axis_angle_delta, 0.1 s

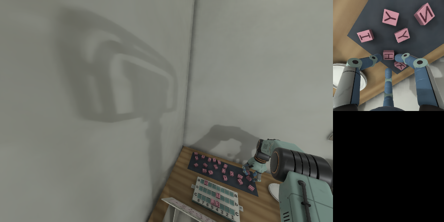R 498 -394 33, 0 0 -100, 97 -25 0, 36, tips 0 -26 146, 22 13 146, -22 13 146. Base. Camera 65 203 742, 90 -7 -44, -7 -100 0

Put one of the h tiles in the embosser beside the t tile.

position: 0.0 -0.1 -1.0; rotation: -0.50 -0.80 0.33 0.1; gripper: 3.8; thumb: 0.0 -0.1 0.0; index: 0.1 0.1 0.0; middle: -0.2 0.1 0.0
